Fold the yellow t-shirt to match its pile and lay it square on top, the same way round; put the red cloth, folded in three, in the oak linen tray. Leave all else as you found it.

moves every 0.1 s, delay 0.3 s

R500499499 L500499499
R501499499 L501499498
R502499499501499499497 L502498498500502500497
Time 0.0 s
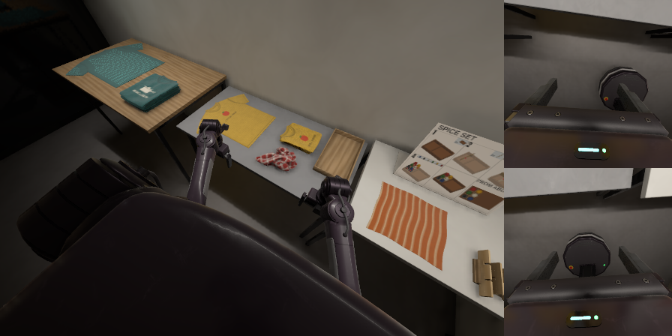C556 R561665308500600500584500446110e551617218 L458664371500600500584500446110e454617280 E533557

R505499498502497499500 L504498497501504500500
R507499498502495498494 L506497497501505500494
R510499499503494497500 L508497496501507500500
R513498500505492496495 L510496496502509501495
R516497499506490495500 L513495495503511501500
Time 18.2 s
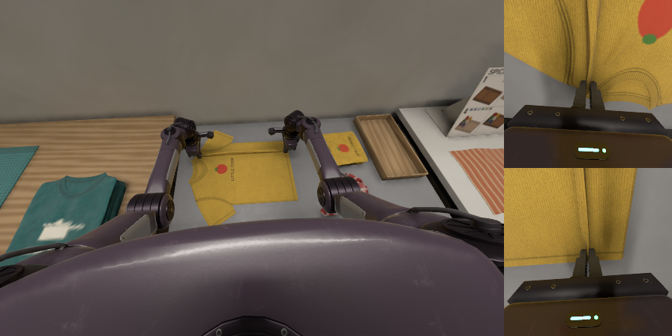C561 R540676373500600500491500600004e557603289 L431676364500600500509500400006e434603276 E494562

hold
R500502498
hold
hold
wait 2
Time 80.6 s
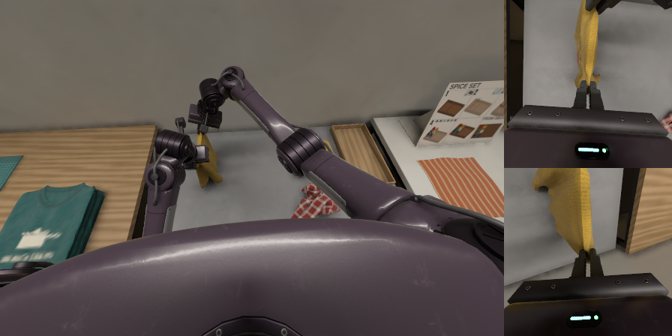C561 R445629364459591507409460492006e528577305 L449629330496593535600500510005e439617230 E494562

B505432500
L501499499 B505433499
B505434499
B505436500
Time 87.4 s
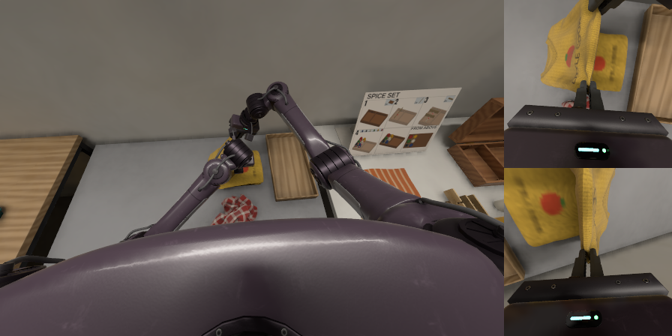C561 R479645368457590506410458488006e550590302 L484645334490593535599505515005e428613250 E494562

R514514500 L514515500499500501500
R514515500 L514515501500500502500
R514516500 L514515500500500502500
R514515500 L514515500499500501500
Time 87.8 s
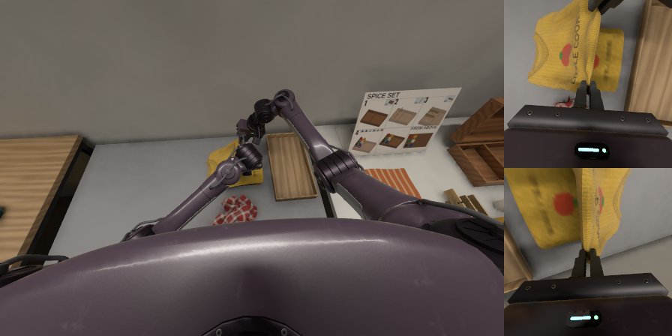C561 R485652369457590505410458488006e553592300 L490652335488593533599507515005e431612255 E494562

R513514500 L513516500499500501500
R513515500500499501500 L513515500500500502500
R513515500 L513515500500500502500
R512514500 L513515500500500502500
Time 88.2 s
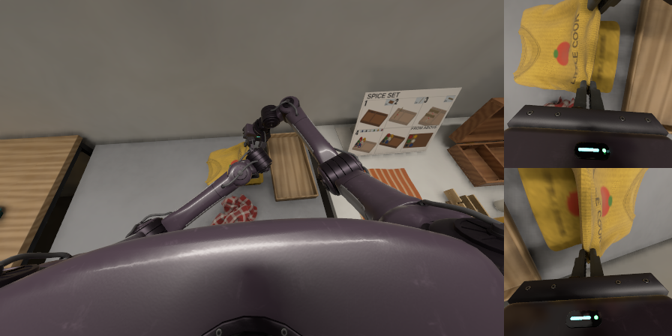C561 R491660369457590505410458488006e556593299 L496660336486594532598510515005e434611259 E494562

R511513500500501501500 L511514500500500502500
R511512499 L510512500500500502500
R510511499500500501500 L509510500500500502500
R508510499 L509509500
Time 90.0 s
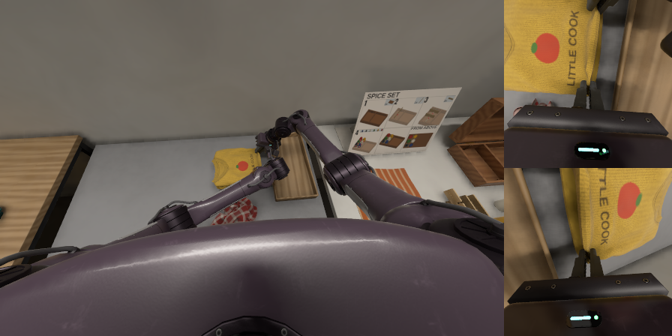C561 R504675371454589504412455488006e560593299 L509675337478592532597518515005e448608267 E494562

hold
hold
R500499498 L500500498
R501499497500500500509 L501500497500500500511
hold
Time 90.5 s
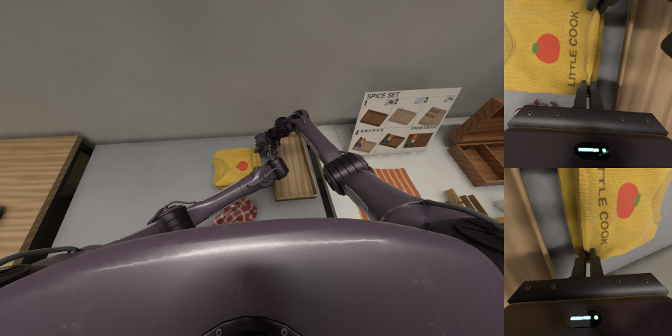C561 R503675370454589504412455488006e560593299 L508674337479592532597518515005e447608267 E494562

R500498498
hold
hold
hold
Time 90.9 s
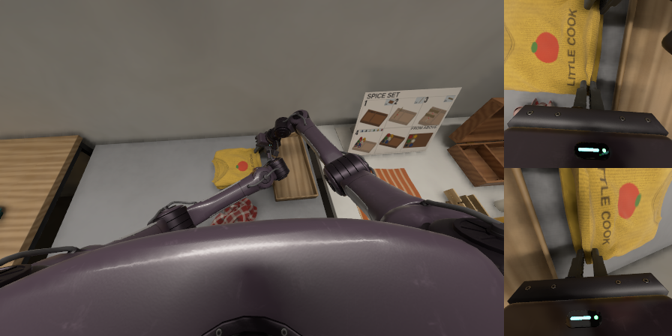C561 R503675370454589504412455488015e560593299 L508675337479592532597518514005e447608267 E494562

R500499498500500500510 L500499499500500500510
R502498499 L502498499
R504497499500500500508 L504497500500500500508
R505495499 L504496500
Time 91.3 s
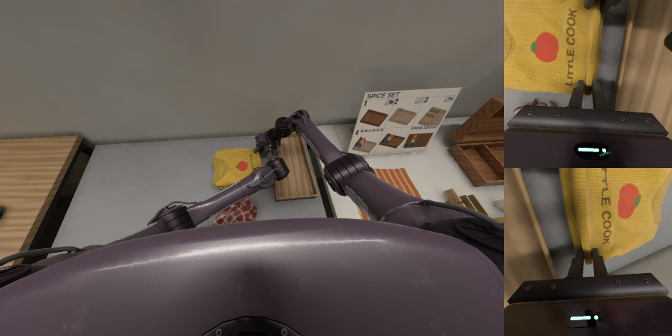C561 R504674370454589504412455488022e560593299 L508675337478592531597518514022e447608267 E494562

R505494499 L504495500
R504494499 L503494499
R502493498500500500504 L502493499500500499504
R502489498 L503489500
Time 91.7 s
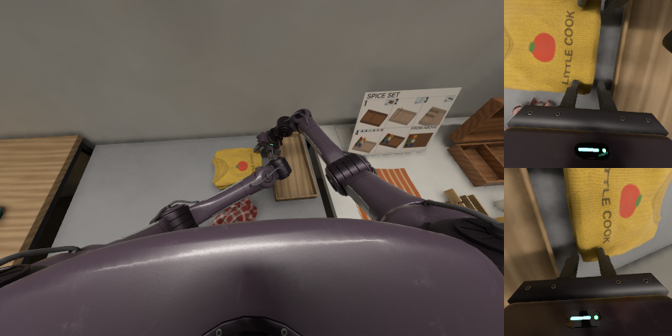C561 R505673370454589504412454488033e561593299 L510674337478592531597518514034e449607268 E494562

R504485499500500500503 L505486500500500500503
R505483499 L505483499
R506482499 L502482499
R506481498 L499481497
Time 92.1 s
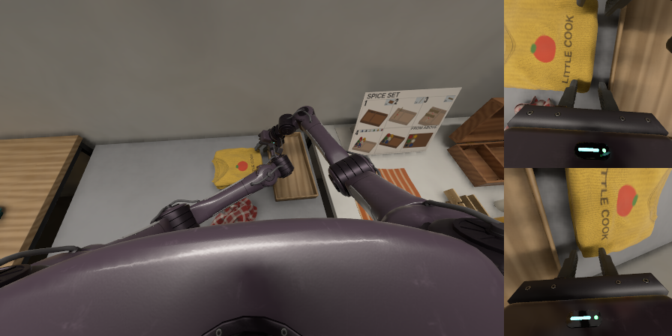C561 R507670371454589504412454488041e563593298 L512670337479593531597517514041e450607268 E494562

R507481497500500500503e503499500 L498481495500500500503
R507482496 L498482494
R506482495 L497482493
R507483496 L496483491
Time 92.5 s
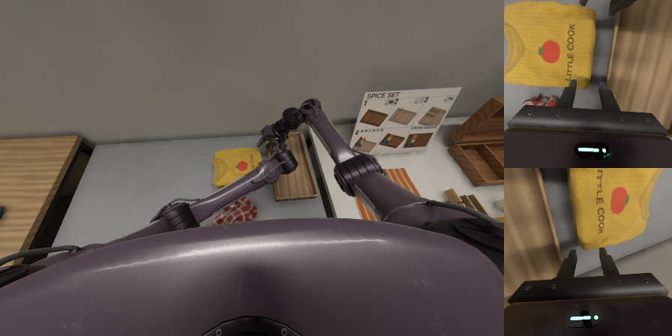C561 R510662371454589504412454488044e566593298 L513662337479593531597517514044e450607269 E494562

R507485496 L495485491
R505489497e508494504 L496489493
R502493497e507494504 L497493495
R501496498 L498497497
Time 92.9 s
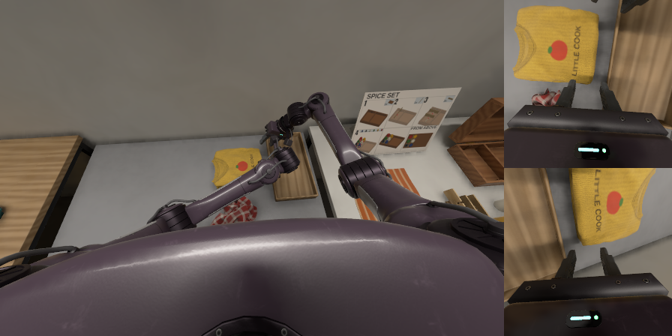C561 R514655370454589504412454488043e569593297 L512655334479593531597517514044e447607268 E494562

hold
hold
R500498498500501500500 L497499498
R501498498499502500500e503496503 L494499498
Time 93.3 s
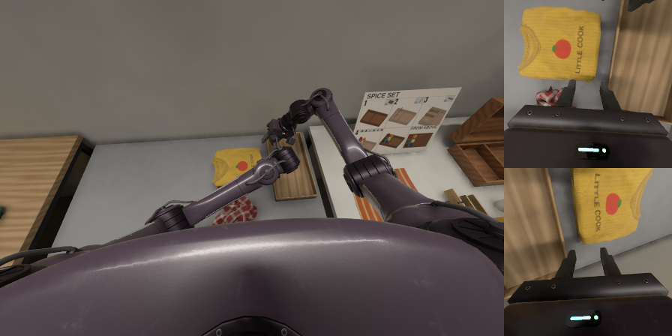C561 R515652369454589504412454488043e572592297 L511652332479593531597517514044e446608267 E494562

R503498497497505500500e506494504 L490498497
R504497496496508500500e508494502 L487498496500500499500
R505497494495510500500e509495500 L482498495500500498500
R507497494493513501500e510496500 L479497494
R507497493492515501500e510496499 L476498493500501498500
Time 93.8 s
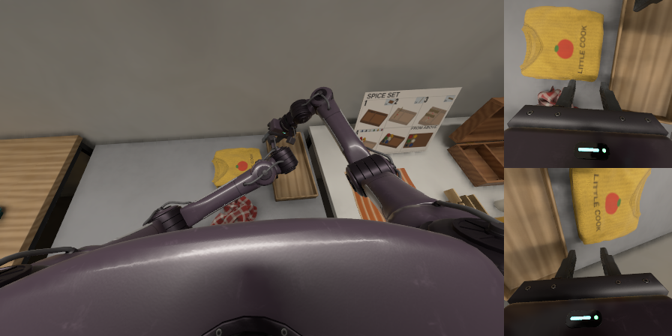C561 R516652369454589504411454493043e574591297 L509652332479593531597517514044e444608267 E494562

R507497492492515501500e511496498 L475498493500501498500
R506497491492515501500e511496498 L476498493500500498500
R505497490492516501500e510498497 L476498493
R505498490492516501500e510497497 L477498494500500499500
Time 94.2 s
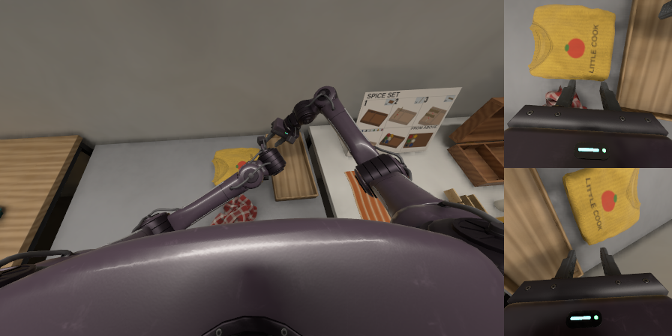C561 R519651367454589504413454515043e579590296 L500651329482593531598514513044e436611261 E494562

R505498490491515501500e510495498 L477498494500501498500
R504498489491515501500e510495498 L478498494500501498500
R503498489492515501497e511496496 L478499494500500498500
R503499488492516501500e511496496 L479499494500500498500
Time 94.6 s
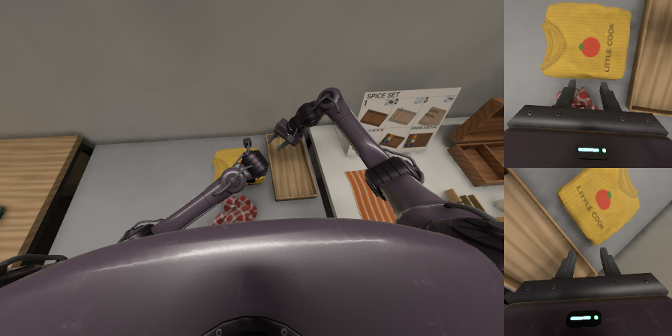C561 R522650363453588504420456541043e586589294 L490650327484594531598512513044e428612254 E494562

R502499488492516500500e510496496 L480499494
R501499488492515501500e509496497 L481499495499500499500
R502499488492515501500e510495496 L481499496499500498500
R502499488491516501500e510494496 L482499495500501498500
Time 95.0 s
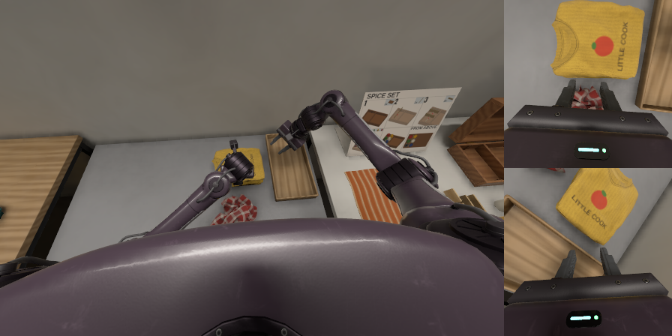C561 R524650359453588504434462565043e591587291 L481650324488594531599509512044e423613245 E494562

R501499487491516501500e509495496 L482500495500501498500
R500499486491514502500e507498495 L482500495
R500500485490514502500e506499495 L483500495499499499500
R499500485489514503500e504500495 L483500496498499499500
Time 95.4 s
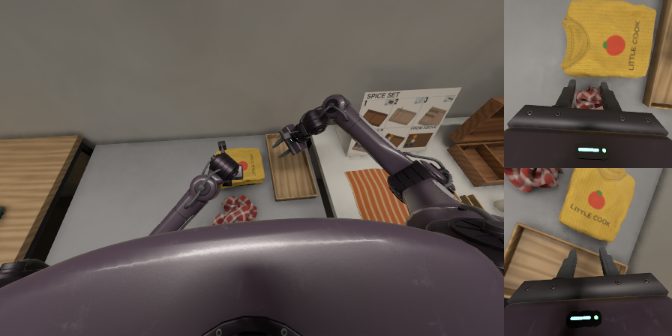C561 R525650354453588504452471583040e597585289 L473650323491595530599506511044e421614237 E494562

R498500484489513503497e503502494 L484500496498500499500
R496501482489513503497e504501494 L484501496
R495503481489513504500e506499494 L484502495499500499500
R494504481489513504500e505501493 L484501495498500499500
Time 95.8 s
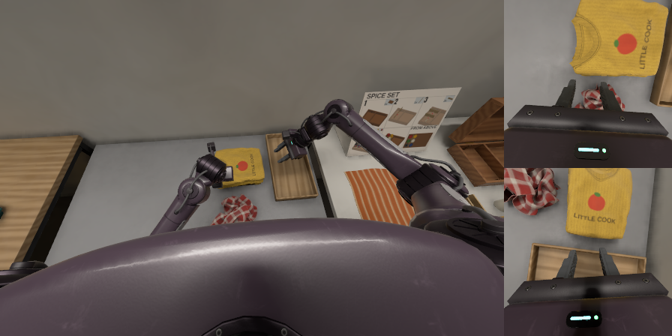C561 R525650349451587501471482594040e600584286 L466650321493595529599504512044e423614229 E494562

R494504480489513504500 L485501496498500499500
R493504480489513504500 L486501497498500499500
R492505480488513504500 L486501496
R492505480488513504500 L487502496499499499500
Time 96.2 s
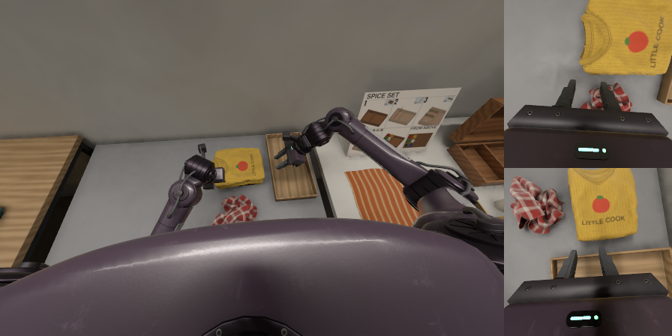C561 R523651340446584496494500600037e603585283 L458651319495596526599503511044e427614223 E494562

R491505480489513504500 L488502497498499499500
R491506480489513503500 L490501497498500499500
R490506481489512503500 L491501497
R490507481488511503500 L492502498499500500500
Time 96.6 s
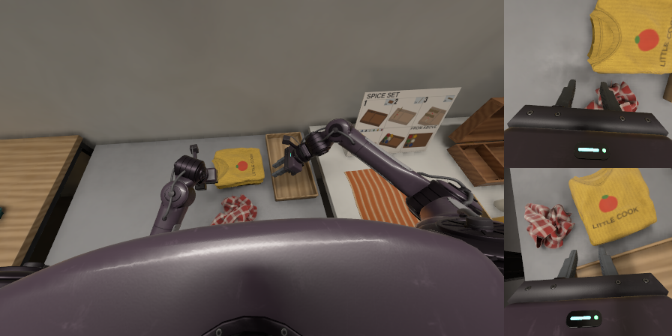C561 R520653331440580493514519597037e604587277 L452651318496597524599501511044e432615219 E494562

R490507482487510502500 L493502498
R489508482485507501500 L493501499
R487510481483505501500 L493501499
R485511481483505500500 L494502498
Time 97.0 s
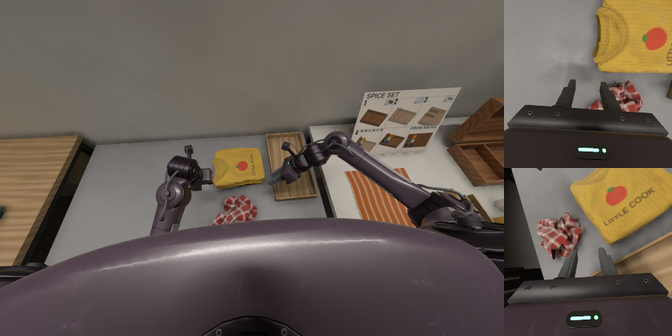C561 R516657323435575491531537588037e605590271 L448652317497598521599500511044e436615218 E494562

R484512481483504500500 L495502498
R482513481483504500500e485507511 L495501498
R481514481483505500500e486505513 L495502499
R482513483484504500500e485505512 L496502499500500499500
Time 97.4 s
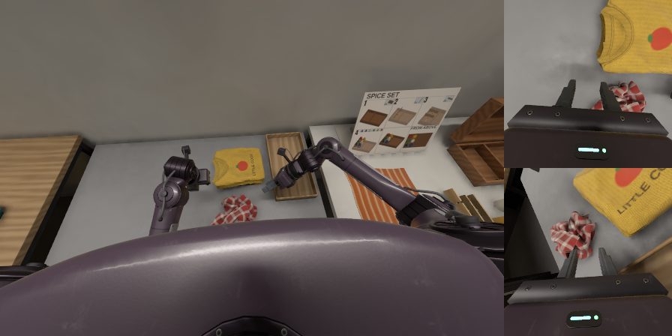C561 R511661315433571479538557572037e600595272 L446653317497598521599501511044e438615217 E494562

R483512484485504500500e484505511
R485511487488503500500e485505508 L499501499
R488509490491502500500 L499501499
R492505493494502500500
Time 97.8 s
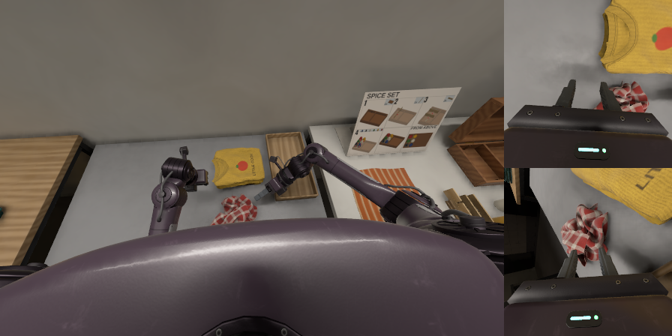C561 R503667307431564466542574552037e594598276 L444654317498598521599500511044e440615216 E494562

R495503495497501500500
L500500499
R499500498499500500500
R500499499
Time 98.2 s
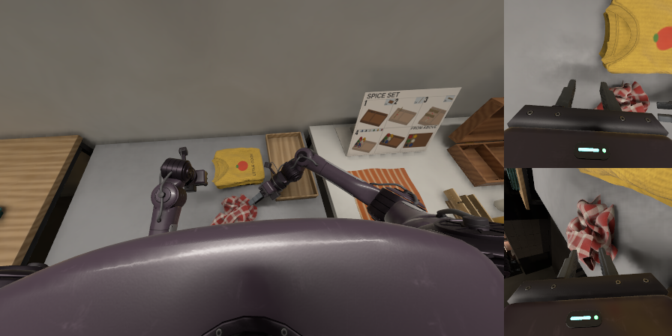C561 R498671303429558459544581539037e588600278 L444654317498598521599500511044e440615216 E494562

hold
hold
hold
R500500500
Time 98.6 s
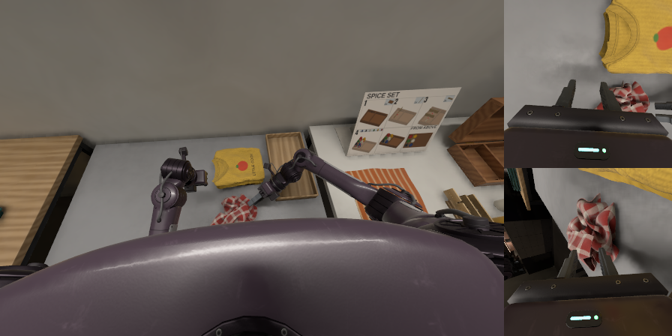C561 R497672302429557458545582537037e587600279 L443655317498598521599500511044e440615216 E494562

L501499499
hold
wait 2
R499499499501500500513
R497499498
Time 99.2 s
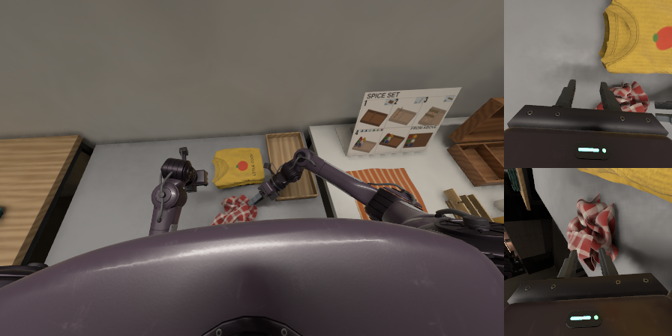C561 R497672303429557459545582537037e587600279 L444654317498598521599500511044e440615216 E494562

R495499496
R492498494
R491499493
R491500494
R492502494
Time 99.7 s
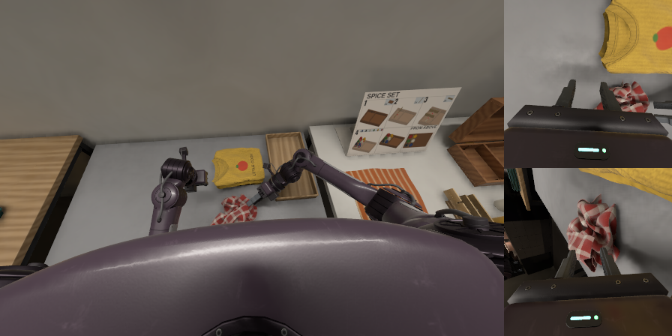C561 R496672302429558459544581538050e587600278 L444654317498598521599500511044e440615216 E494562

R492505494
R491505494
R491504495
R492503495
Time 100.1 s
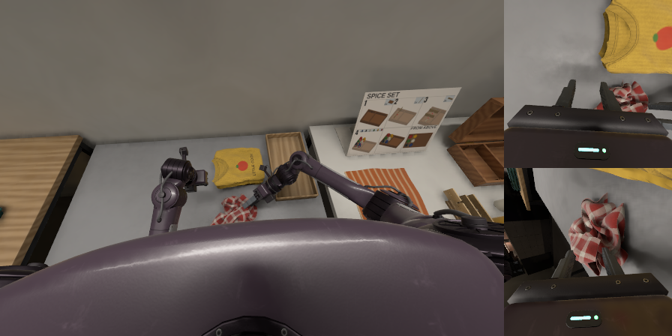C561 R493672300429558459545581538050e586602278 L444654317498598521599500511044e440615216 E494562

R492502495
R493500496
R496500497
hold
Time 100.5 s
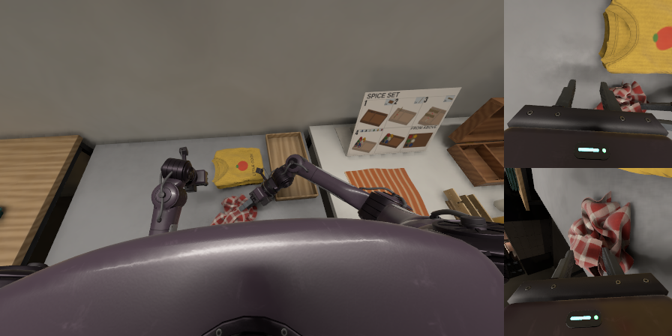C561 R489675297429558459545581538050e583603277 L444654317498598521599500511044e440615216 E494562

hold
R500499499500500500465
hold
hold
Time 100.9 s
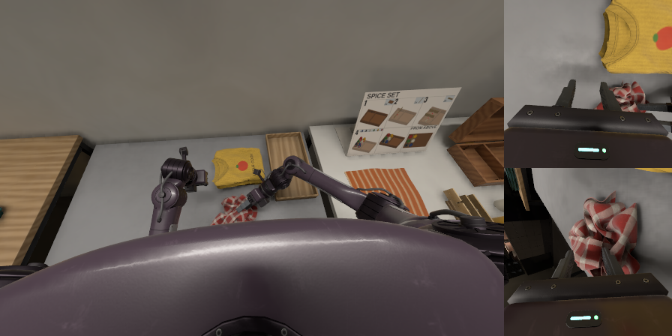C561 R487675296429558459545581537050e582604277 L444654317498598521599500511044e440615216 E494562

R500500499
hold
hold
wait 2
R500499499500500500492
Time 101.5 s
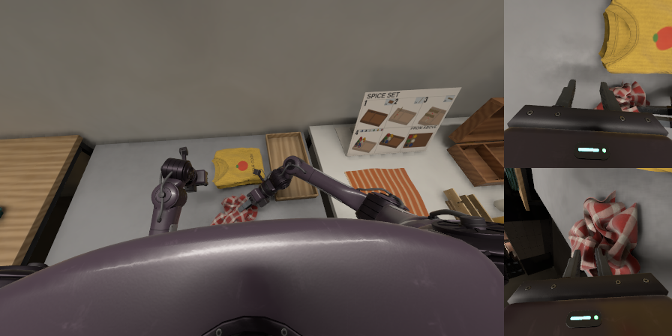C561 R487675296429558459545581537018e582604277 L444654317498598521599500511044e440615216 E494562

R500499499500500500492
R500499499500500500492
hold
R500500499500500500494
R500500499500500500495
hold
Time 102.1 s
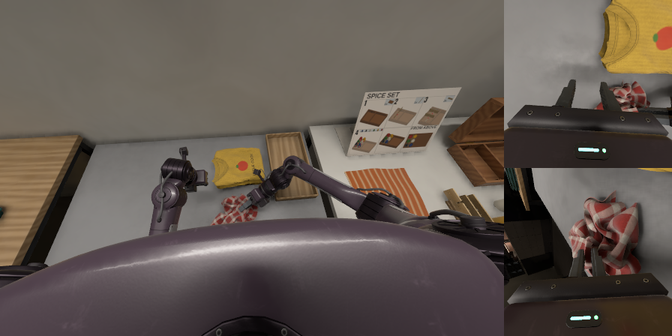C561 R487675296429558459544581537010e582604277 L444654317498598521599500511044e440615216 E494562

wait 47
R501497499 L501500499
R502494500 L503500499
R504490500 L507500499
R506486501 L510500499499500500496
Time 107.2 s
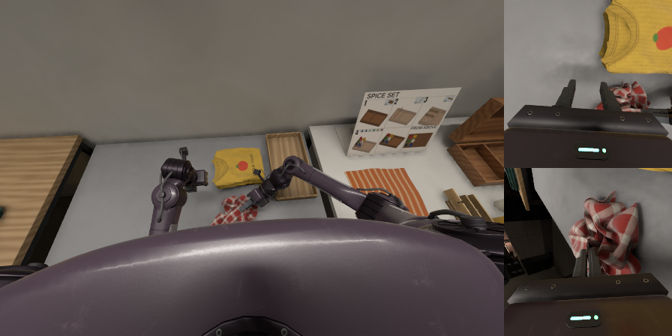C561 R487675296429557459544581537003e582604277 L444655317498598521599500511044e440615216 E494562

R507482502 L513500499
R510480502501500500500 L517502499499500500492
R512480502504500500500 L519503499
R513481503506501500500 L519504499499500500495
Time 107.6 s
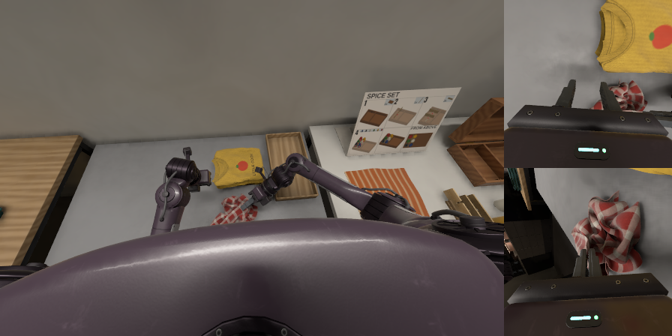C561 R489670297429558459545581537003e585603276 L447655317498598520599500512044e438615217 E494562

R514482503507500499500 L519504498499500500500
R515483503507500499500 L518505499499500500500
R516484504507500500500 L517506500499501500500
R518485504507500500500 L517507499
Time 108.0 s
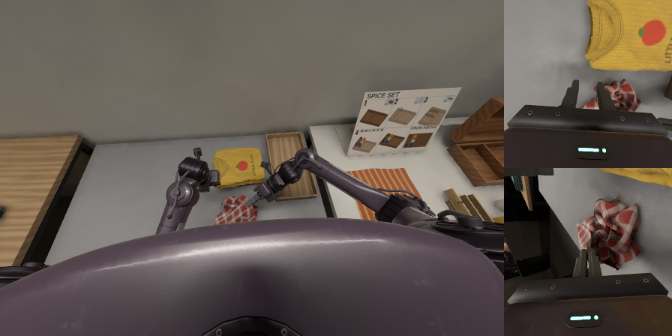C561 R494661299429561463545578542003e592600274 L456657317498598519599500512032e434615219 E494562

R520486504507500499500 L518509499
R520487504507501499500 L518511499500500500497
R518488504506501500500 L516512500500500500497
R515491502504500500500 L515514499
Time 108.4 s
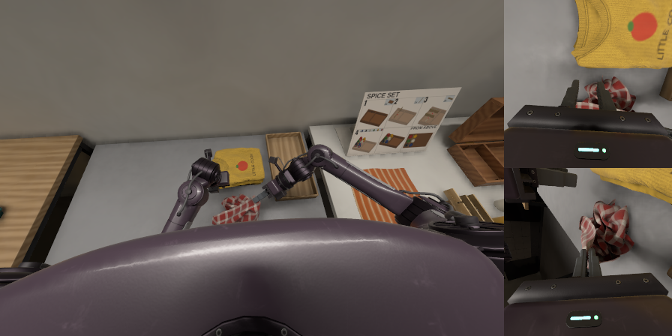C561 R502654301430565470546573551003e601595271 L464660317497598517599501511032e432615223 E494562

R510494502503500500500 L512515499500500499497
R506497500502500500500 L509516499
L506516499
L503515499
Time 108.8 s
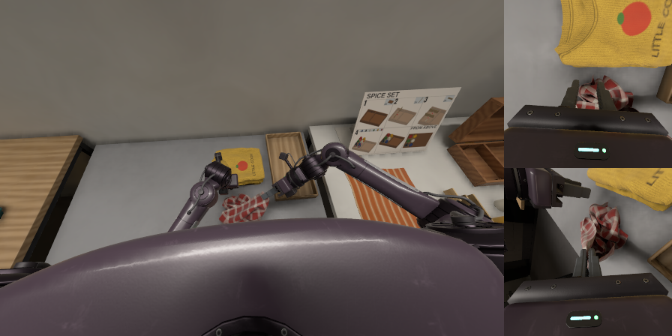C561 R510650303430568476547568556003e608589268 L471666317497598517599501511030e430616227 E494562

L502512499
L501510498
L500507498
L499504499
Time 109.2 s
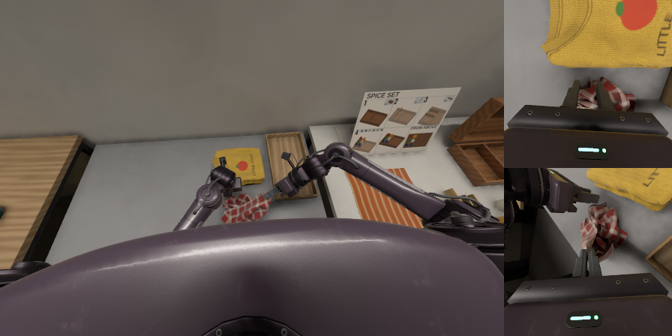C561 R511649303430568477547568557003e609588267 L473673317498599517599501511029e431616229 E494562

hold
hold
hold
R499498499501500500500 L496498498500501499503
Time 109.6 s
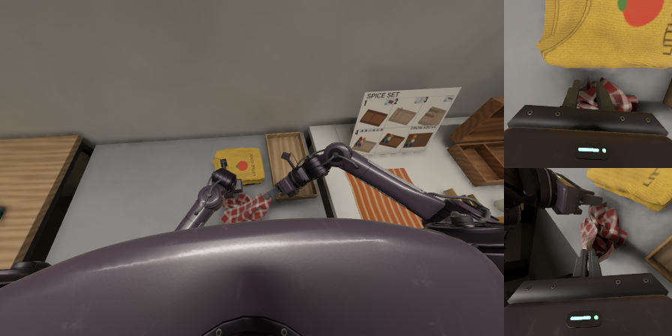C561 R511649303430568477547568557003e609588267 L474676317498599517599500511029e431616229 E494562

R499496499502500501500 L492496498501502499504
R498494499504499501500 L487492497501504497500
R497491499506499501500 L480489496501505496508
R497488499507499502500 L474487494501507495500
R497486498507498503500 L471486493502509494500
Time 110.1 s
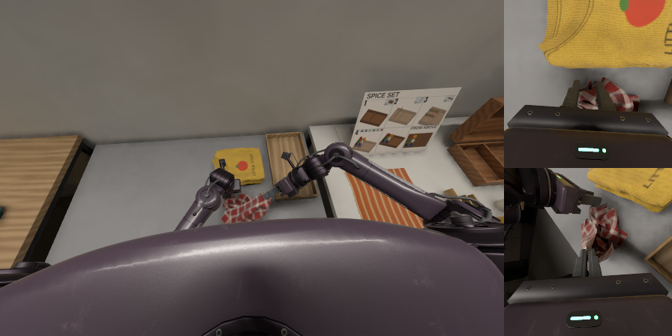C561 R511649303430568478546567558003e610587266 L472675317499598518600500509030e431616227 E494562

R498491499505499502500 L480492494501506496500e525497487
R499497499502500501500 Le504500501
R498499500 L498499501500500500503
R497493500504499501500 L491498499501504497500
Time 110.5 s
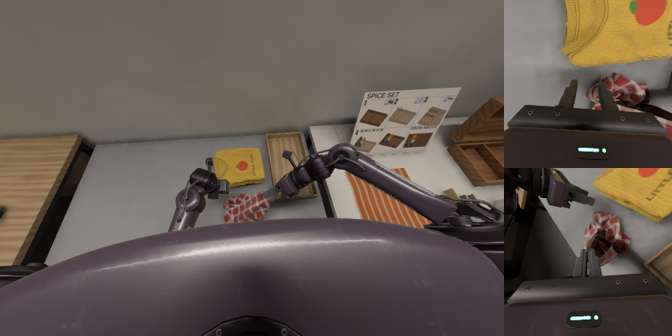C561 R510644303428567483543562565003e613585264 L462670315509598519600491498038e443615215 E494562

R495486499508498503500 L482496495502509495500e540496500
R497488497507499503500 L486497492502508496500e529498505
Le504501508
L498500499e490503509
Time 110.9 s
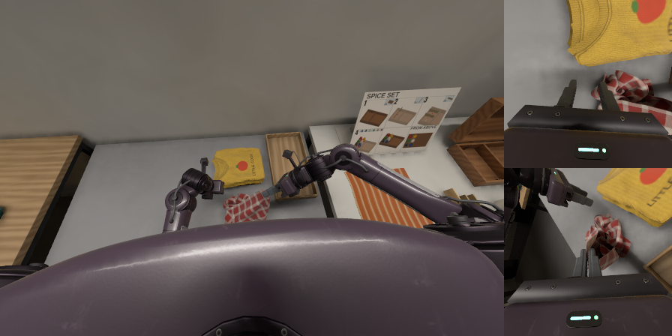C561 R509642303427567485541560568003e614584263 L459669314512597519599489494041e448614214 E494562

Le486504510
Le485504510
R499499499 Le482503510
Le479503510
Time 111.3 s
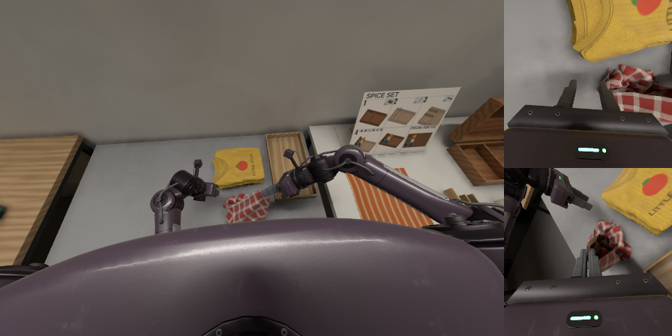C561 R508639303425565489539557572003e615582262 L455668313517596520598485486041e452614217 E494562

L500499499e476502511
Le472501511
L499500500500500499500e468499511
Le464497511
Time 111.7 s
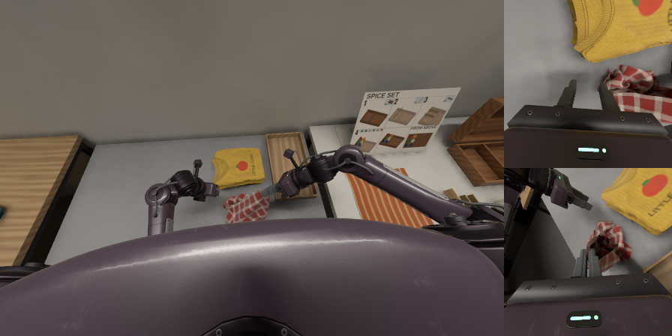C561 R508639303425565489539557572003e615582262 L455668313517596520598486487041e444616220 E494562

L500499499e462494512
Le461492513
Le461489514
Le462486516
